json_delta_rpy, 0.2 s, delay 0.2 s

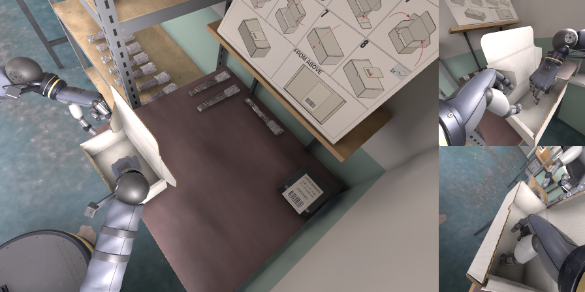R 586 -17 798, 10 0 -100, 3 100 0, 40, tips 16 9 125, 15 84 126, 6 43 74, -10 40 66, -21 39 59. L 595 117 913, 1 -59 -80, -85 41 -32, 25, tips 15 -18 125, 15 -72 125, 7 -44 74, -10 -40 66, -22 -39 60. Base. Camera 582 -327 1528, 37 30 -88, 78 -61 13

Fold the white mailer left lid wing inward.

{"right": {"grip": 0.40}, "left": {"position": {"x": 13.9, "y": -3.6, "z": -2.9}, "rotation": {"roll": -0.1, "pitch": -0.7, "yaw": -0.4}, "grip": 0.27, "index": {"index_x": 0.1, "index_y": -1.9, "index_z": 0.9}, "middle": {"middle_x": -0.9, "middle_y": 0.2, "middle_z": -0.3}}}
